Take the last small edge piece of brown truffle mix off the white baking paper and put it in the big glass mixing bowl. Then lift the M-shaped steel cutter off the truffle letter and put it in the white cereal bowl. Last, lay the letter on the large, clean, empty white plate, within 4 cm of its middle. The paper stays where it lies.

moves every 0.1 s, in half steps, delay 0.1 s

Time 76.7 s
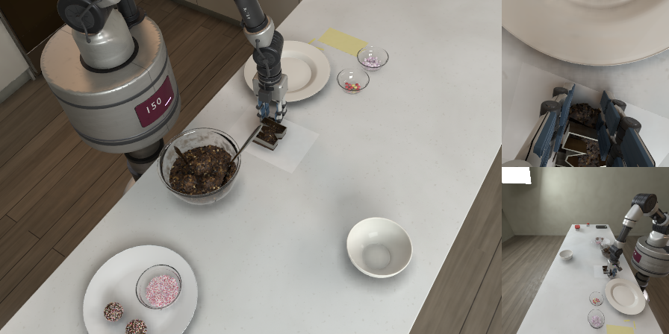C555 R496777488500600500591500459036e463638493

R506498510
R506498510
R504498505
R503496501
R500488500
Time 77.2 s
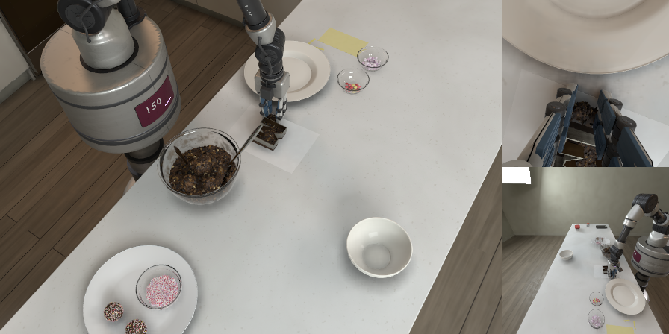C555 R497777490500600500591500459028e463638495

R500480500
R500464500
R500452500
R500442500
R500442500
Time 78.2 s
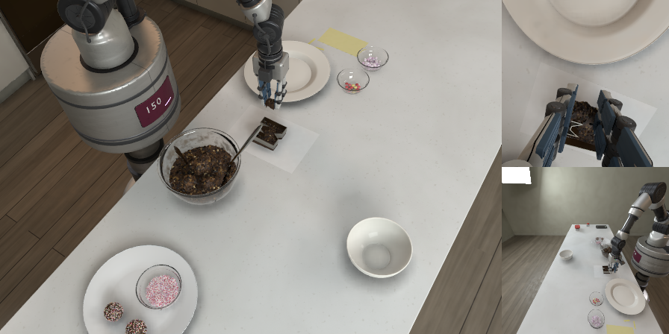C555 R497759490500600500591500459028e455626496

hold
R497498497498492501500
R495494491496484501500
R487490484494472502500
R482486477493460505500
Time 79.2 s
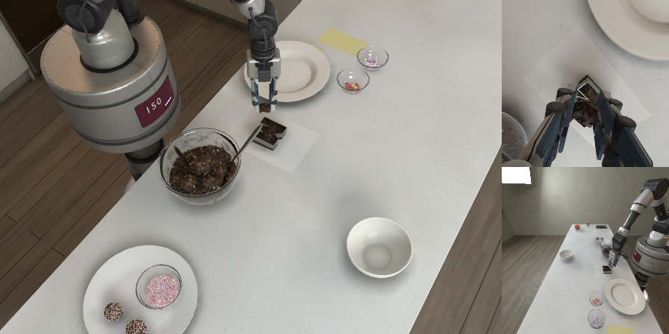C555 R492755482497599490600504505028e451621496

R477480468489446511500
R475482469490446513500
R478482470489446515500
R476480471489446515500
R478480470489448515500
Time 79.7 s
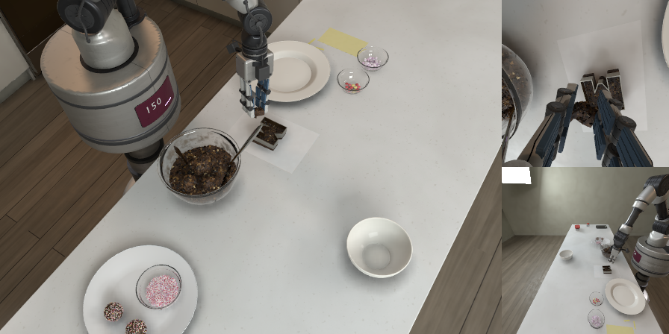C555 R485749474494597477582518554028e447618496

R476480471489448517500
R476482471490448519500
R478482470490448519500
R478480470490448519500
R476482471490450519500
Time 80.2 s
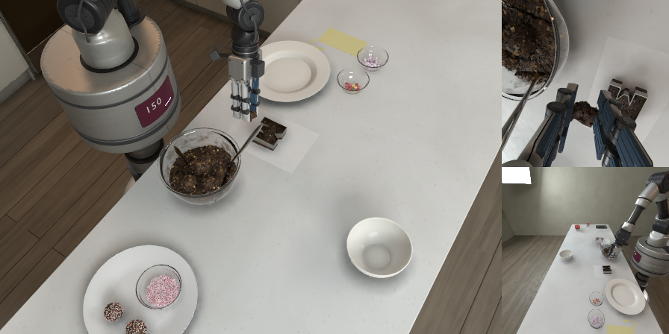C555 R479744466493594465545534583028e443614496

R476484471491450521500
R478488470490450523500
R478492470490450525500
R476496471491452527500
R476496471493454526500
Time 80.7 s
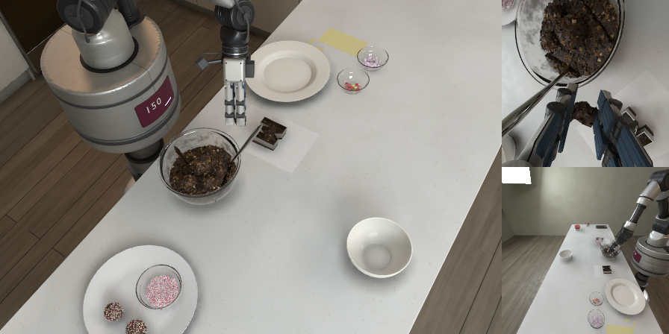C555 R473741458493589455497545589028e440612495

R476496471493454526500
R478496470492452529500
R478498470493452531500
R476498471493454531500
R476496471495454530500
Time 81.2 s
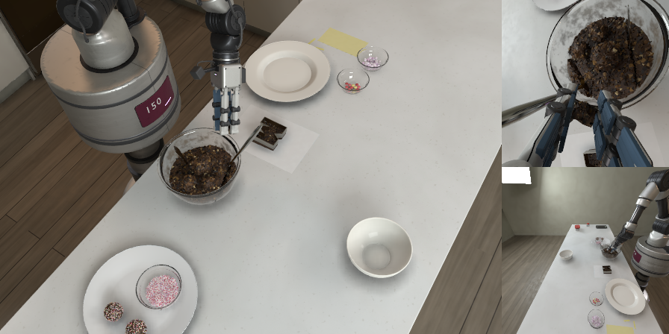C555 R467740450492584446450544575028e439612494

R476496471495454530500
R476496471495454530500
R475496469495456532500
R475496469495456532500
R475496469493456533500
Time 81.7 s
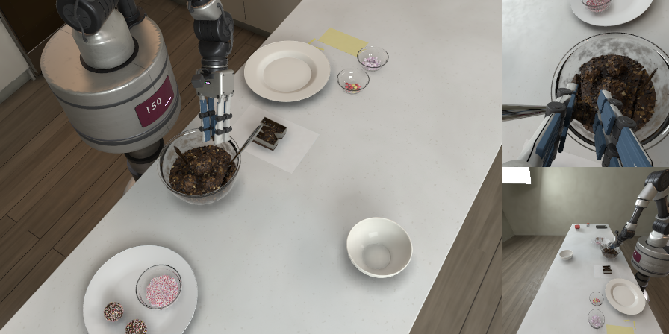C555 R461740443494579439417530548028e438612491

R475498469493456533500
R475500469495458532500
R479510468498466527500
R483522468497474520500
R490534469499484513500
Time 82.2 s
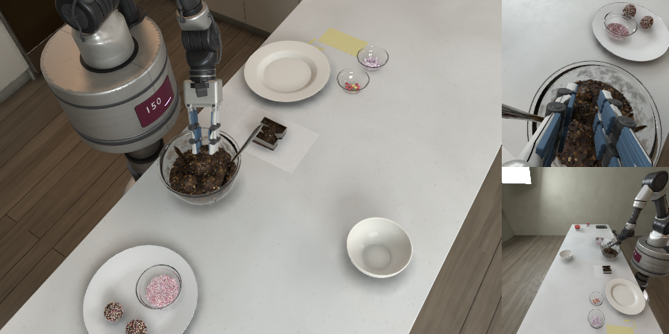C555 R455740434496575434401504510028e438613486

R495540472
R498534479
R499524487
R500510496
hold
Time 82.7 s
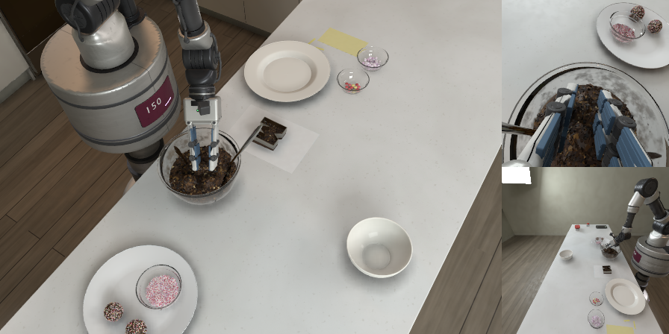C555 R454748429496574433400500506028e443620478

R500500500
hold
hold
R500500500500500500528
hold
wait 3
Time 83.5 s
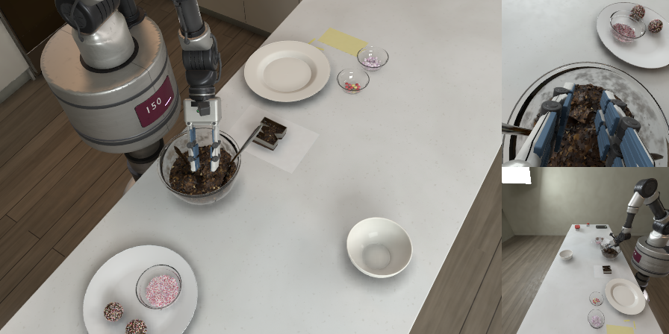C555 R454749429496574433400500506039e444620478

hold
hold
hold
hold
hold
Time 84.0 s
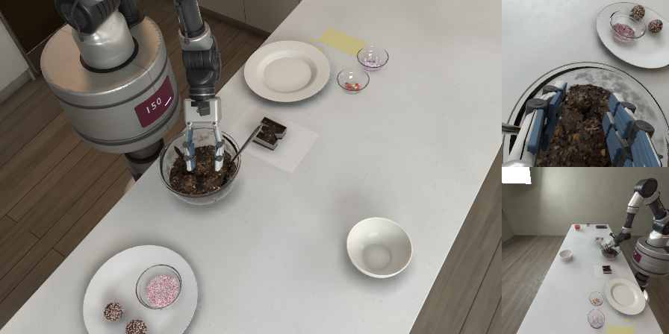C555 R454749429496574433400500506056e444620478

hold
hold
hold
hold
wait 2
R501486502
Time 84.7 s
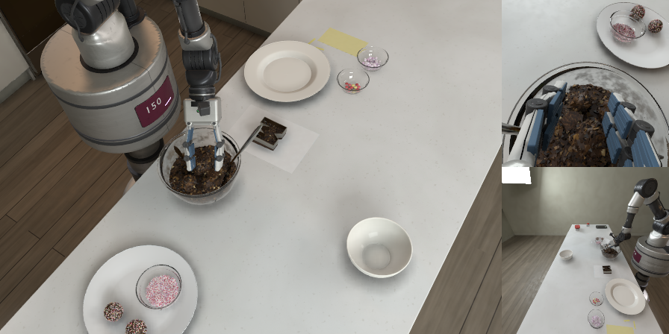C555 R454749429496574433400500506056e444620478

R502472506500498500500
R510458520498492501500
R522456534497484503516
R541466555493470505500
R556482573490460506500
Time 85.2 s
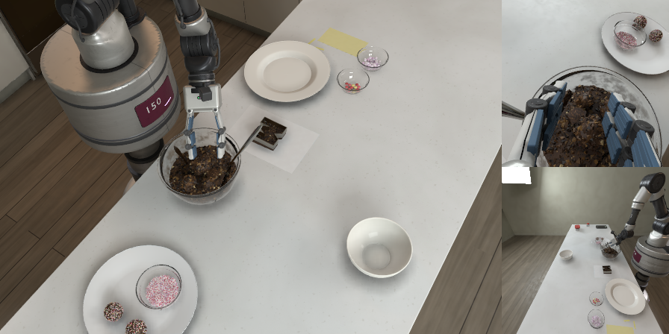C555 R456741432499574432400499500056e439614483

R565498584489452504500
R568508585489448504532
R564524580489448504500
R560538576488448502500
R559554574491446499500
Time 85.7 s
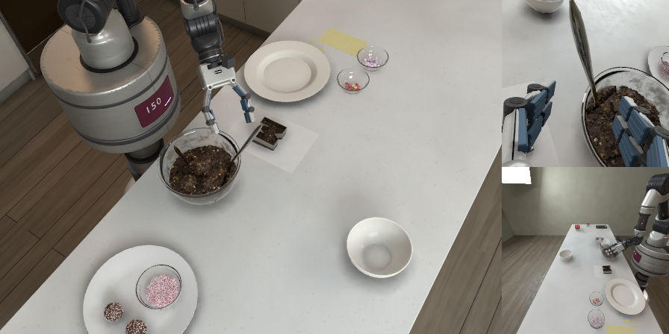C555 R472742455528566431410492457086e446616499

R556562573495446493500
R554564571502450489500
R550558567506458487500
R539546551507470491500
R526530533508480493500
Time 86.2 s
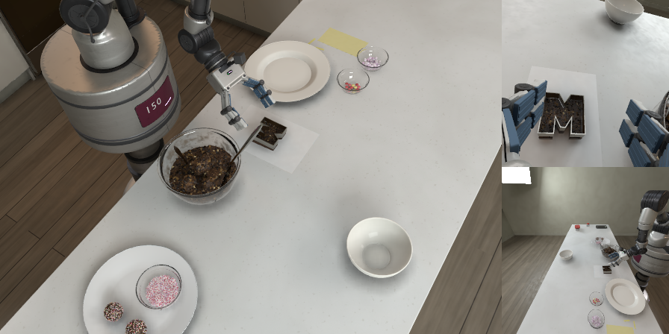C555 R486756472558562447435496424100e462634506

R512516515
R501506504503496497500
hold
hold
hold
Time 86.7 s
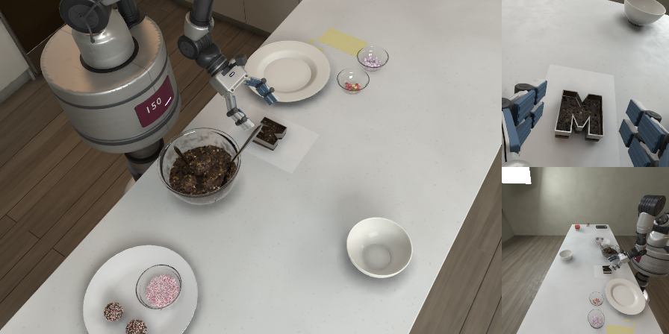C555 R488759476563561453440500420100e465639506

hold
R505510496500500500495
R510522492500502500500
R518536486
R523544482500504500500
R523544482
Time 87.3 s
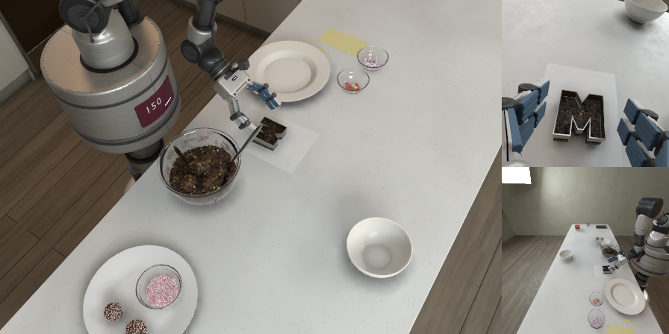C555 R490763474563561452439500421095e467643504

R519538484
R513526489
R508516493
hold
hold
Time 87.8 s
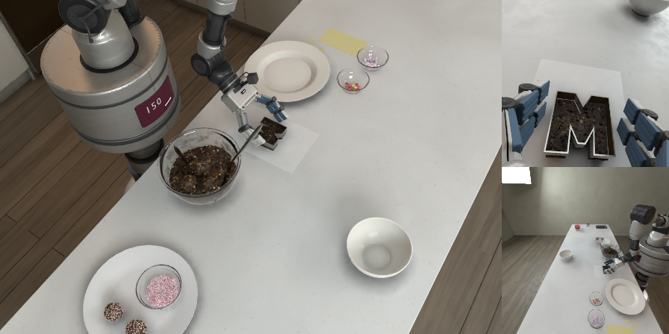C555 R494771470562561451438500421095e470652501

R500500500
R500500500500500500472
hold
hold
hold
hold
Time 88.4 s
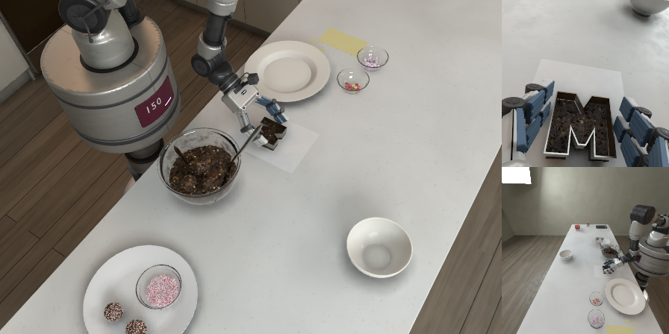C555 R495772470562561451438500421085e470652501

hold
hold
hold
R500500500500500500490
hold
hold
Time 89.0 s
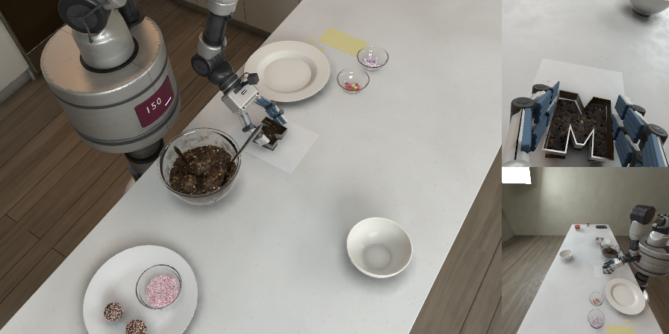C555 R495772470562561451438500421074e470652501

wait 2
R500496500
R502490499
R503476497
R504464494
R505452492
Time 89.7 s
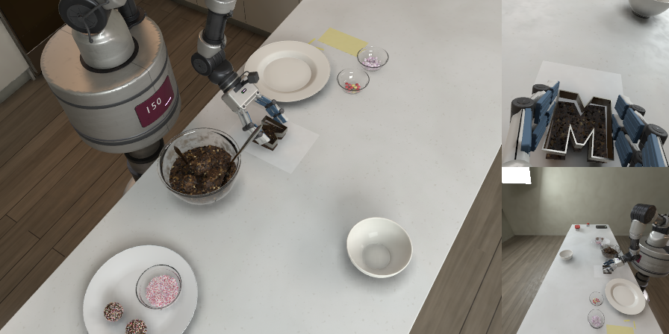C555 R495770470562561451438500421074e469649500

R506448489
R505456490
R503470492
R503484497
hold
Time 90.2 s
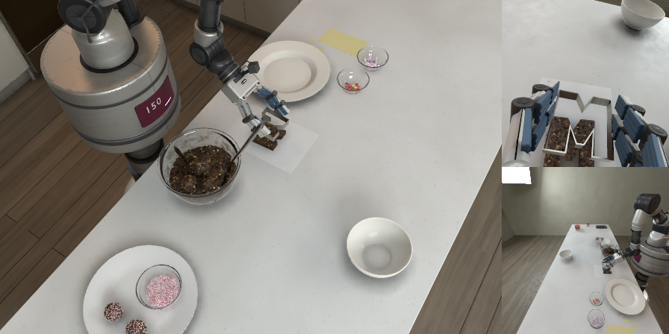C555 R496758468562561451438500421074e463637498

hold
hold
R511498489498502501500
R525494475494504500500
R546488454491508499500
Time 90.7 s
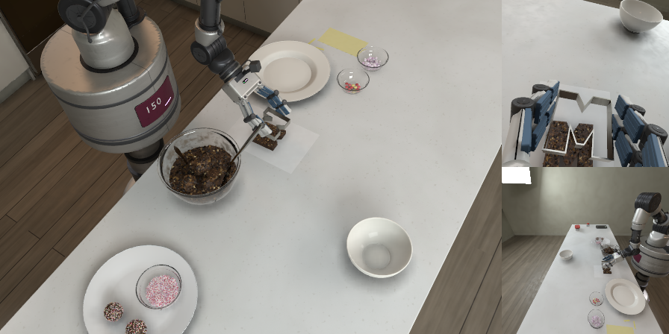C555 R498758467562561450438499422074e463637498

R564482434489512498500
R578478420487514499500
R584476413487516499500
R584478413489516500500
R581478410494514500500
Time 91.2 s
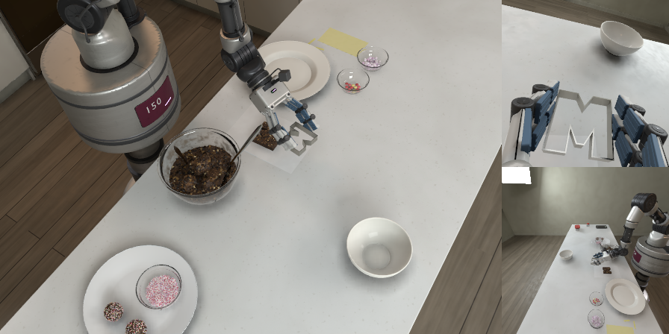C555 R516753448556554437429492430074e462637492

R575482406497514503500
R565488404498512507500
R554496402502512510500
R548500402506508510500
R545504401509506507500
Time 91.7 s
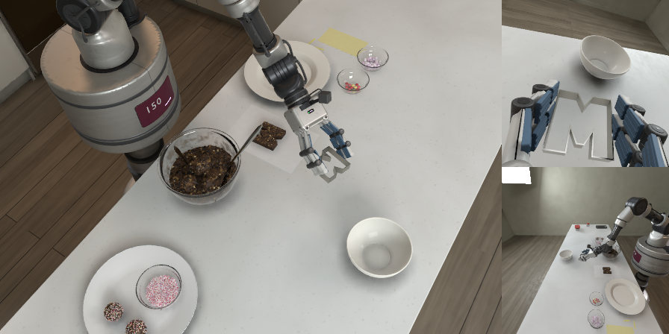C555 R532750426546556431422487438074e463643483

R542504400512502504500
R542504400513498501500
R544502399512492498500
R545502401508488493500
R545502401505486490500
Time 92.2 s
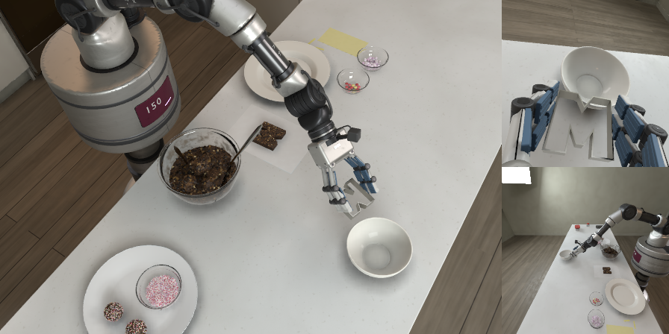C555 R544751401543564437422490438074e462654468

R543502406501486487500
R540502416499486486500
R531502436498488488500
R521500460498490490500
R512498480
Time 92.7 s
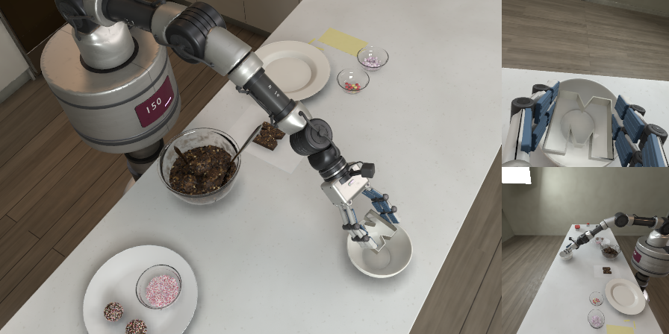C555 R554751378557560444430499429074e460671456

hold
hold
hold
hold
hold
R502504499
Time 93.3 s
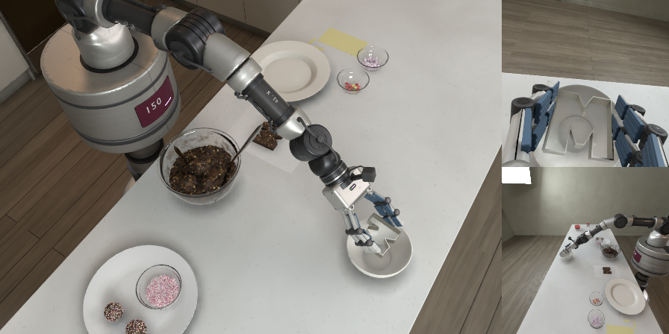C555 R555751377559559444431500428074e459674454

R503508497
R502514495
R504518494
R505520492
R507524491
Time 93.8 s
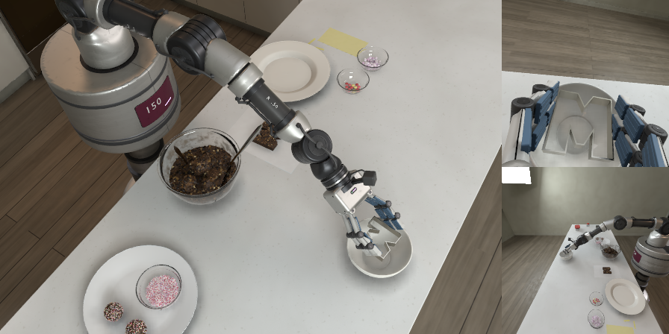C555 R556754376559559444431500428074e459677454

R507528491
R504534494
R503540497
R504540499
R502532499
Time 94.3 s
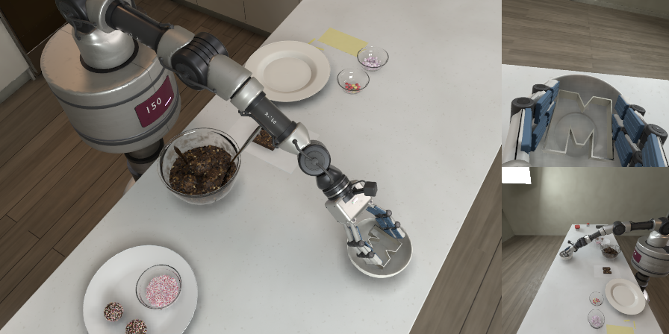C555 R557763374559559444431500428074e459689454

R502520499
hold
R500504500
hold
hold
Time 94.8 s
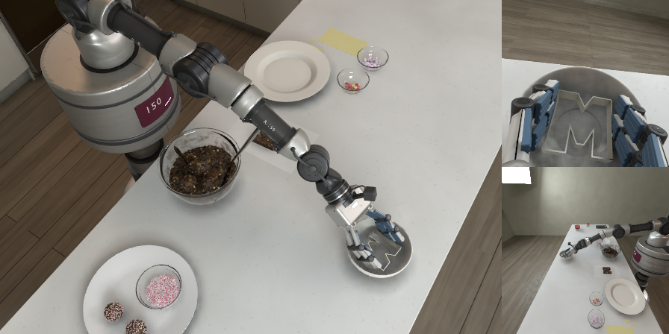C555 R557766374559558444431500428074e458696454

hold
R500500500500500500510
R500500500500500500509
hold
hold
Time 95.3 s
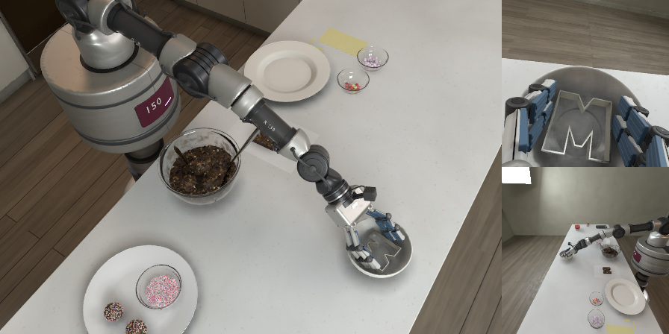C555 R557766374559558444431500428083e458696454

hold
hold
R498490501501500502500
R497476503501500504500
R492454507503500503500
R487440516505500507500
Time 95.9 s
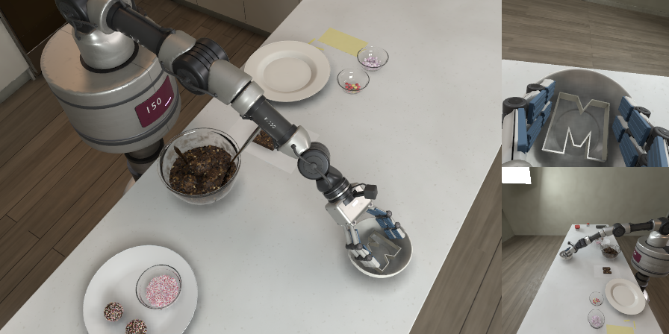C555 R557764374558559444431500428083e459693454

R483438533508498510500
R476450554511498513509
R467470581515498518500
R463488603519496521500
R460500619519494522500
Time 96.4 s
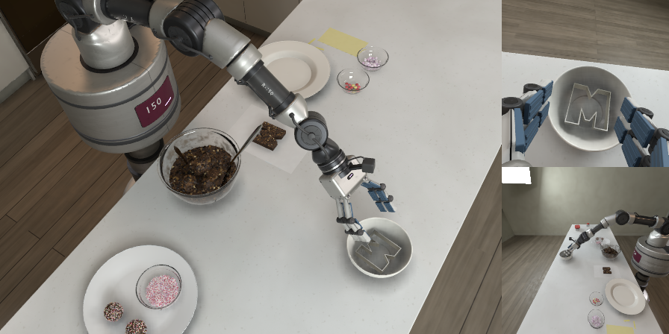C555 R552752385553568450432499427088e459666457

R460504623519494522500
R459506626519494522500
R458506624519492522500
R455506623519492521500
R454506619519492521500
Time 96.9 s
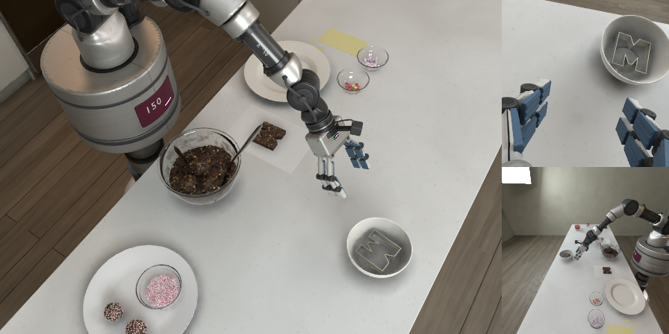C555 R542752414541584464436499423092e459647468

R444510610519492521500
R435514598517494521500
R425518589517494521500
R421520583517496521500
R417522580517496521500
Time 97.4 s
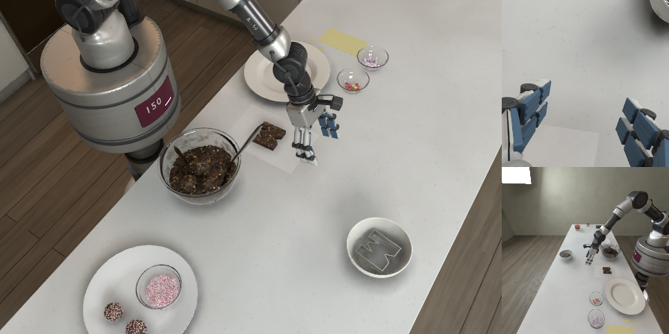C555 R526755441528594479441499419092e456635477

R415522578517496521500
R415520578517496521500
R417520578515496522500
R421520574514496520500
R431518566514496518500
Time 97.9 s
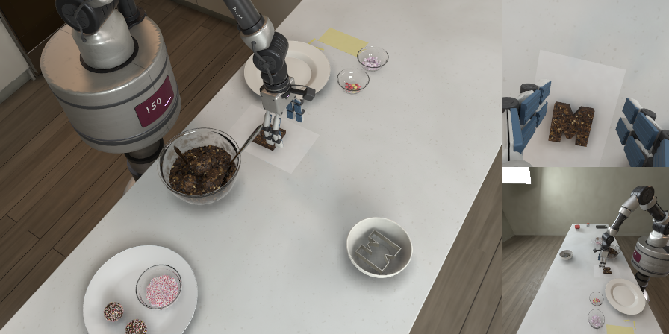C555 R503760463509599493444499417092e454629482

R449512550512498515500
R466508533508498510500
R482504515
hold
hold
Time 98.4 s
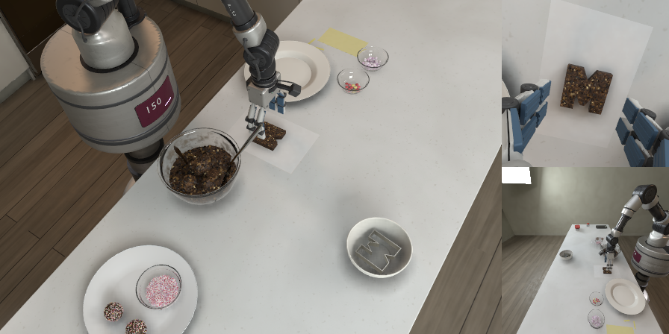C555 R493763472501600500446500416092e453628485

hold
R502512499500500500494
R502526499
R502542499
R502552499
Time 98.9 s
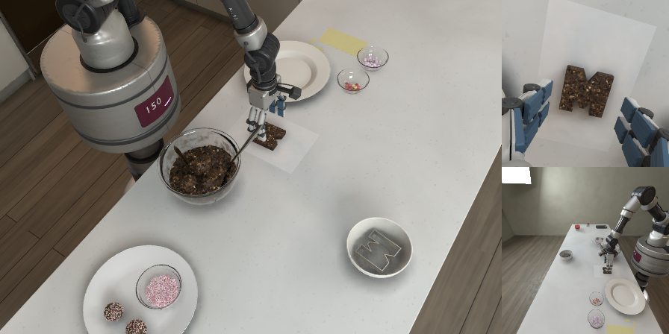C555 R493766472500600500446500416087e455629484

R502554499
R502544499
R502530499500500500500
R500518500
R500508500
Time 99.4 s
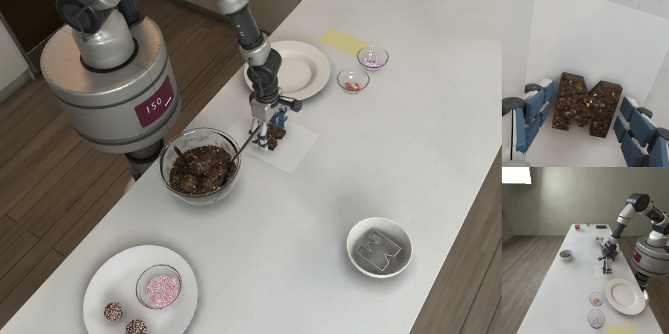C555 R493777471500600500446500416086e460638482

hold
hold
R500500500500500500485
hold
hold
hold
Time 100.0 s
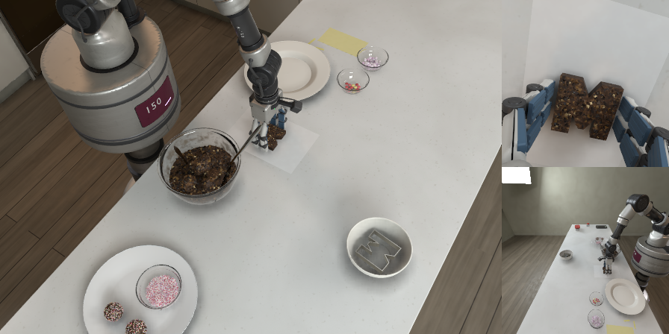C555 R494778471500600500446500416084e461639482

hold
R500500500500500500497
hold
hold
hold
